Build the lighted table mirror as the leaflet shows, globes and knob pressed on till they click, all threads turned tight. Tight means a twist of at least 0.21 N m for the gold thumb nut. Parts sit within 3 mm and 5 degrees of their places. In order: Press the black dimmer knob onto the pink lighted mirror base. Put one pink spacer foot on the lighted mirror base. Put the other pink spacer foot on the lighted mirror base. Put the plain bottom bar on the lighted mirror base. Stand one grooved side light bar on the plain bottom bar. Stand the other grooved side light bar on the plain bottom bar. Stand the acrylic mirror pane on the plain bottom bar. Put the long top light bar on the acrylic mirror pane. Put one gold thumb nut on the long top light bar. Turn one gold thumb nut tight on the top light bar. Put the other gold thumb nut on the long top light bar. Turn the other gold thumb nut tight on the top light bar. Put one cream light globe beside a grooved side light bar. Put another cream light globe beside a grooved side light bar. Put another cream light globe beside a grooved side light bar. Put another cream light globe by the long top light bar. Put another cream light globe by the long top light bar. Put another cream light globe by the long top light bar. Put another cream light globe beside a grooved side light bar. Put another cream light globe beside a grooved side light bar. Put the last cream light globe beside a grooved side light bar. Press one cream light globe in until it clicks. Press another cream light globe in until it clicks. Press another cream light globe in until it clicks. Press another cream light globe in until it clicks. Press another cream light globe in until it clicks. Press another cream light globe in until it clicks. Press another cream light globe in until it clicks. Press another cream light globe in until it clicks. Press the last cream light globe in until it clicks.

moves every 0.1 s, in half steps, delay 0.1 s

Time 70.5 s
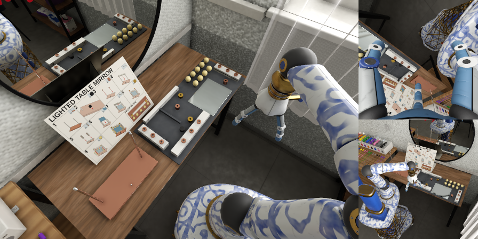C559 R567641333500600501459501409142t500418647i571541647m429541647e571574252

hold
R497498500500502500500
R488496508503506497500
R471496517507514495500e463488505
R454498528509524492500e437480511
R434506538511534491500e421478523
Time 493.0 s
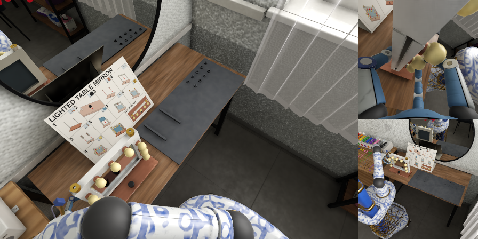C559 R425684274546559566581503441053t500441646i520511646m481511646e463609255

Rt500497500i504502500m496503500
Rt500491500i516509500m484510500
R500500500t500486500i529517499m475514501
R500502500t500485501i534520499m471517501
R500516500t500487501i526515500m474515501
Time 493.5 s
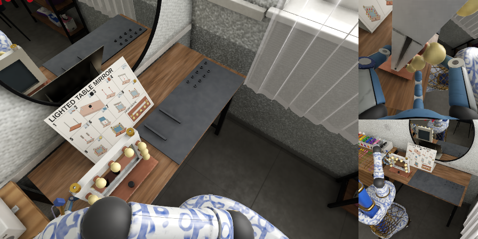C559 R425684274546559566581503441079t500433646i533519646m468519646e463608255

R500534500t500493501i516509500m482510500
R500550500t500495499i506504500
R502556501t500499499i502501500m496502499
R502548501t500501499
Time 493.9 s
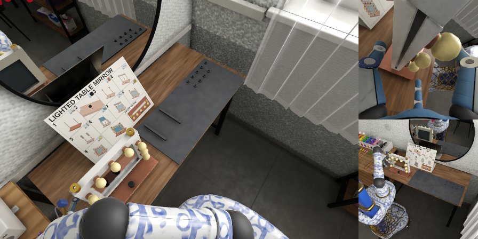C559 R425691274546559567581503441127t500420647i559534646m442533647e461612255

R502534501t500503500
R500518500t500504500
Rt500504500
Rt500505500
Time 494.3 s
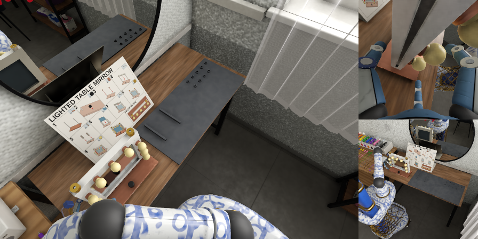C559 R425698275546559566581503441127t500423646i559534646m441534647e459616255

Rt500506500i497498500m502499500
Rt500510500i492496500m507496500
Rt500513500i489494500m510494500
Rt500511500i489494500m510494500
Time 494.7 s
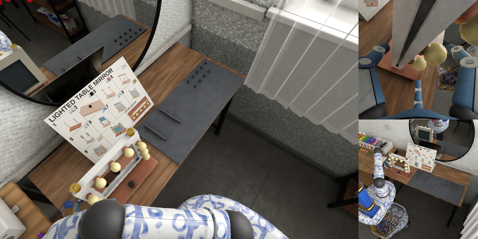C559 R425698275546559566581503441114t500432647i555532646m445532647e459616255

Rt500508500i489494500m510494500
Rt500506500i489494500m510494500
Rt500506500i489494500m510494500
Rt500495500i490494500m510494500
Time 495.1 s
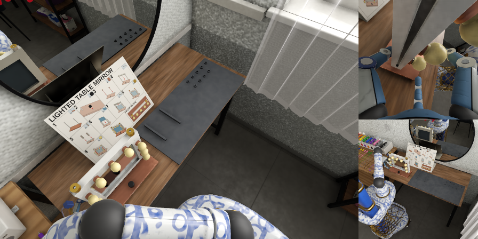C559 R425698275546559566581503441088t500442647i542524646m457525647e459616255

Ri490494500m510494500
Ri490494500m510494500
Ri490494500m511494500
Ri490494500m511494500
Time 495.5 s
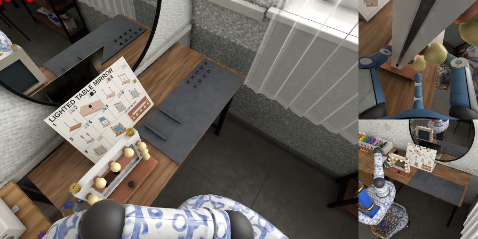C559 R425698275546559566581503441074t500437647i530518646m468518647e459616255

Ri490494500m511494500
Ri490494500m511494500
Ri490494500m511494500
Rt500511500i496497498m505497498
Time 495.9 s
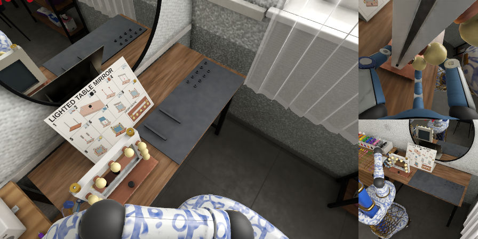C559 R425698275546559566581503441057t500436647i520512647m480512647e459616255

Rt500525499i482490489m518489489
Rt500538494i468482475m532482474
Rt500545489i460478464m540478464
hold
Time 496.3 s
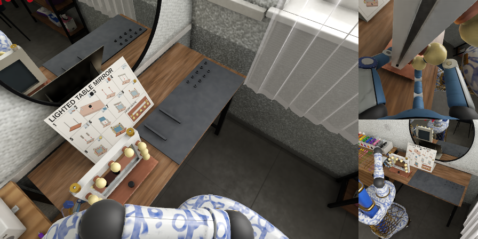C559 R425698275546559566581503441049t500444646i519509646m482510646e459616255

Rm538479467
Rt500542489i461480467
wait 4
Rm538479467
Ri460480467
hold
Ri460481467
Rm538480467
hold
hold
hold
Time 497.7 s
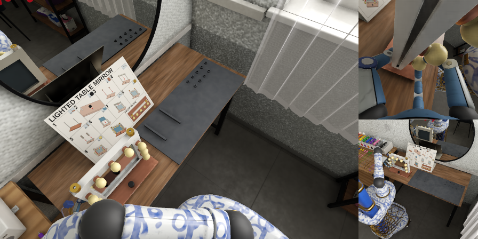C559 R425698275546559567581503441048t500446646i519510645m483511645e459616255

hold
Rm539480467
hold
Ri460481467
hold
hold
Ri460482468m539480468
hold
hold
Rt500541489
hold
hold
Rm539481468
hold
hold
Ri459482468
hold
Rt500540490
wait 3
R503498497t500533493i466483476m533483476
R501498496t500513499i485494493m514493493
Rt500499500i500500501m500500501
Rt500499500i500501500m499501500
Rt500499500i501501500m499501500
Rt500499500i501501499m499502499
Rt500497500i504503500m495504500
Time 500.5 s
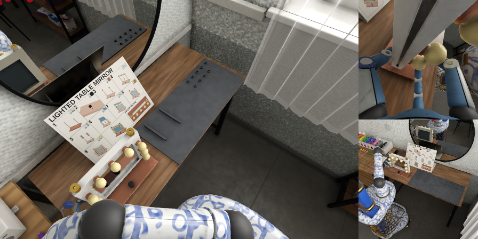C559 R425698275546559566581503441054t500442646i521511646m480511646e459616255

Rt500491500i516510500m485509500
Rt500485500i526516500m475514501
Rt500485500i528517500m471516500
Rt500487501i524514500m474514500
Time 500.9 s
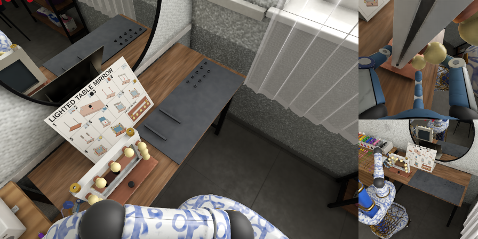C559 R425698274546559566581503441088t500430646i538522647m464522647e459616255

Rt500493501i516509500m482510500
Rt500495500i509505500
Rt500499500
R500496497t500501500
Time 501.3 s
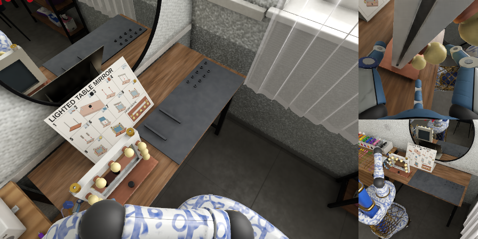C559 R425698274546559566581503441126t500420647i558533647m442533647e459616255

R489484482t500503500
R476468463t500504500
R468450443499500502500t500505500
R471436427493500505500t500505500
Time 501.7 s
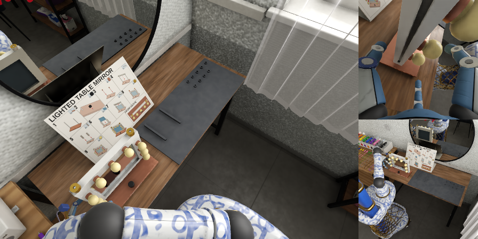C559 R423695271546559566581503441126t500422647i559534647m441534647e459617252

R492426413485500511500t500504500
R515422407477500517500t500504500
R527420406472500520500t500504500
R531422405470500519500
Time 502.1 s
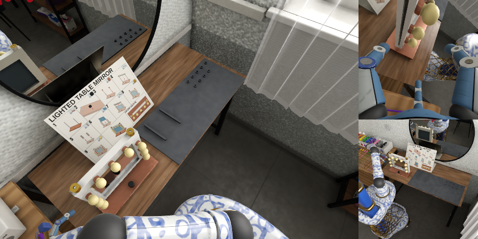C559 R420681253541569560581503442122t500428647i559534647m441534647e463609247

R529424406470502519500
R529430413473502519500
R523446435480502514500
R514464457485500508500
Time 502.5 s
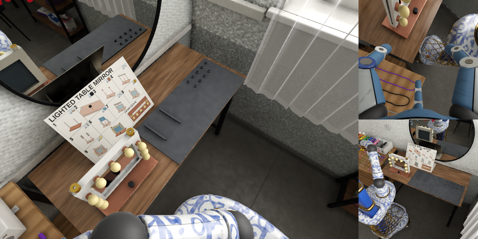C559 R426666233529585545581503441121t500431647i559534647m441534647e474594246

R506482478
hold
R500498500500502500500
hold
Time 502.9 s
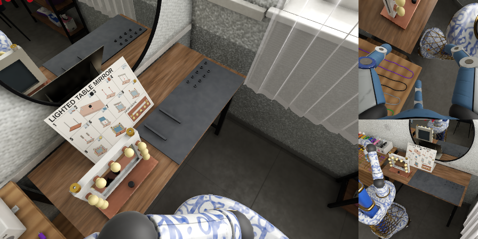C559 R428661227526588539581502441120t500431647i559534647m441534647e478591246

hold
hold
hold
hold
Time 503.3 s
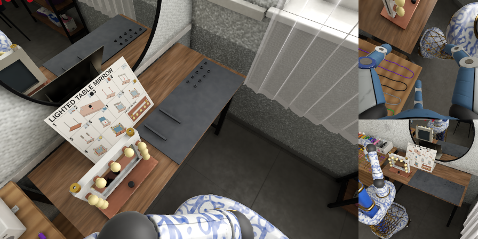C559 R428661227526588539581502441120t500431647i559534647m441534647e478591246

hold
hold
hold
hold
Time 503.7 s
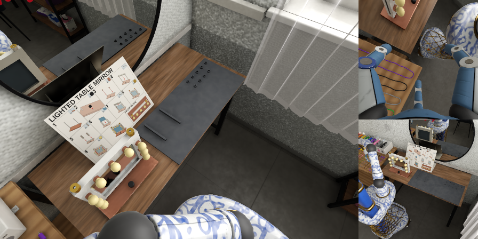C559 R428661227526588539581502441120t500431647i559534647m441534647e478591246

done
